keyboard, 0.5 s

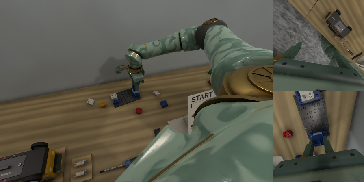R -6 535 480, 0 100 0, -39 0 92, 31. L -488 173 -118, 0 100 0, 71 0 71, 110. Base. Head -45 50. Camera 600, 0 77 64, 100 0 0

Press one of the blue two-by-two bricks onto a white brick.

R> d1 f9 x10
